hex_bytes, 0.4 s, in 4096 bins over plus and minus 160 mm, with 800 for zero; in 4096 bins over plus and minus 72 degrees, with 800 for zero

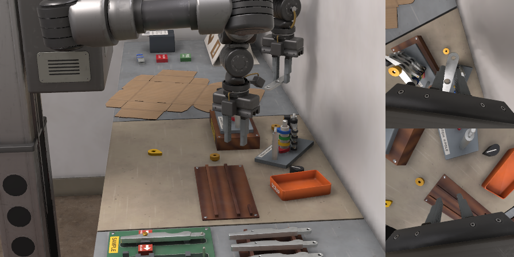R 99 631 1512, 0 100 0, 84 0 -55, 35. L 249 559 1791, 0 100 0, 85 0 -53, 23. Base. Camera 730, -1 37 93, 100 2 0

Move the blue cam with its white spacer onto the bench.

72C9F26DE807802C66ADA9E96C075C800800800E19800800800
